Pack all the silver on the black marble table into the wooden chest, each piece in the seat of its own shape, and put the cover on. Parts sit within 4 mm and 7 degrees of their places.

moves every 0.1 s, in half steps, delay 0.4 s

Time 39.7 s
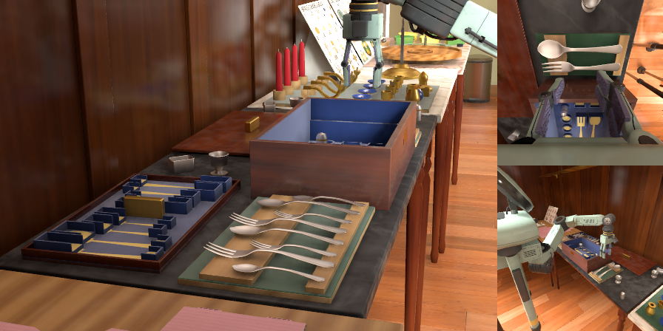C516 R570565657500600499595500468055e585519569

R519576542e479554537
R507556517
R502528504
R500512500
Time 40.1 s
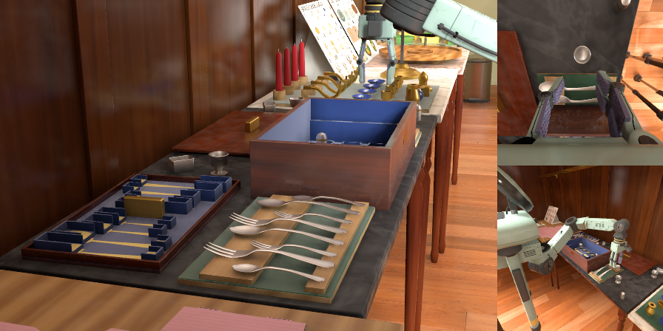C516 R582569681500600499595500468055e580520592

R499506498
R499504498
hold
R500500500
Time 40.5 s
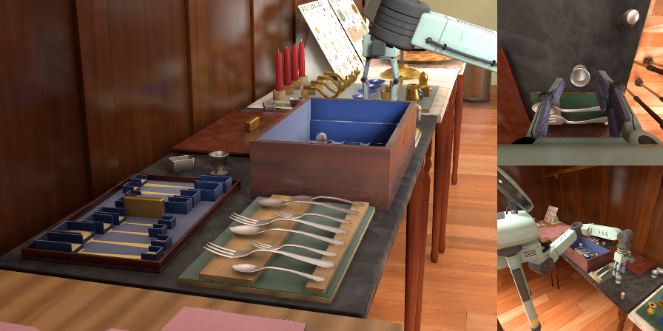C516 R585580687500600500595500468055e577527598

hold
R500502500
R500520500
R501538497
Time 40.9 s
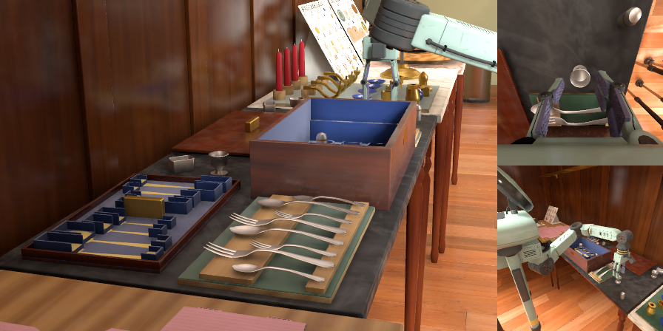C516 R585581687500600500595500468055e577528597

R501540497
R500530500
R500516500
hold
hold
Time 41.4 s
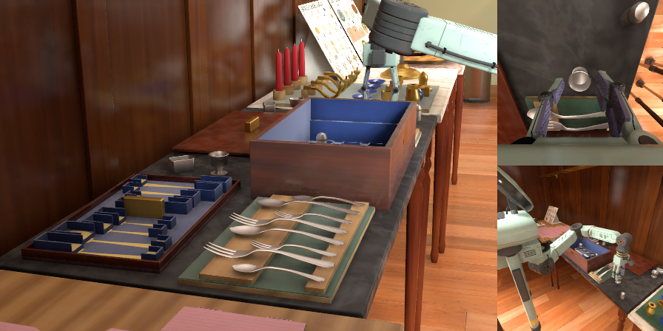C516 R585585687500600500595500468055e576530597

R500500500500500500479
hold
hold
hold
hold
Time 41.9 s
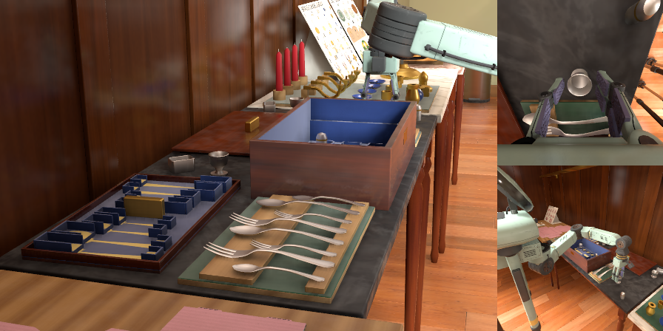C516 R585589686500600500595500468055e576532597

hold
hold
R500500500500500500495
hold
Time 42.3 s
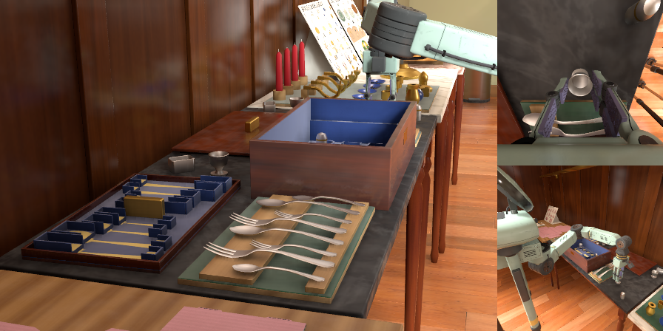C516 R585589686500600500595500468039e576532597

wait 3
R500486500
R499468498
R496440495
R492418486
R483400468
R474400448
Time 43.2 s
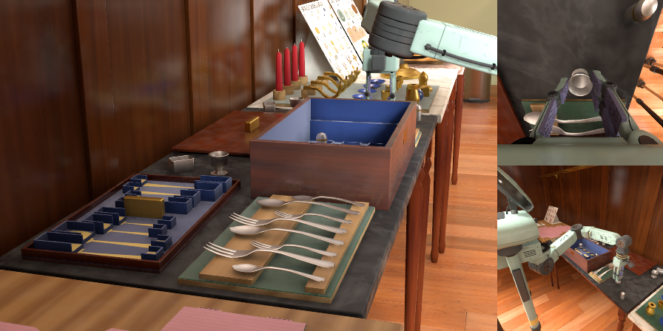C516 R585587686500600500595500468038e576531597

R463420427
R452442410
R445466399
R442484392
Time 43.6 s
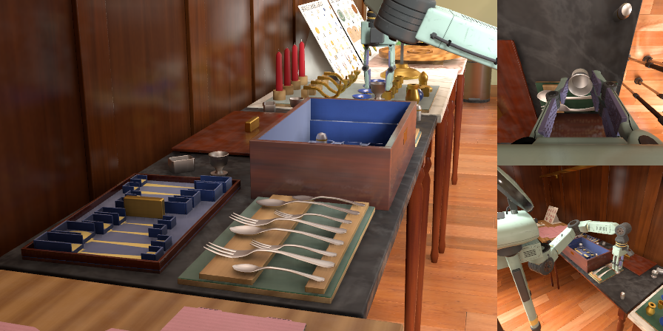C516 R582569681500600500595500467038e578524593

R443496389
R443500389
R441500390
R441500390e540498423
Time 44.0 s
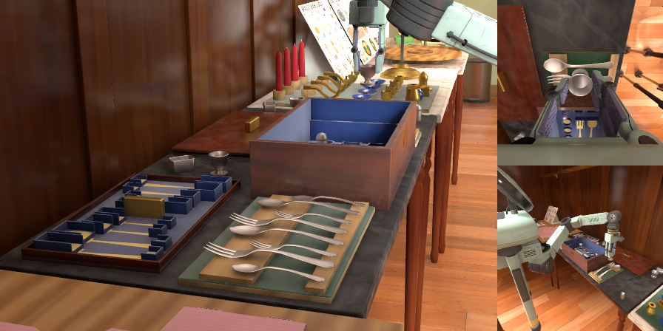C516 R573558665500600501595500468038e582520577

R442500392e544490430
R442500387
R444502391
R442502392e537500452
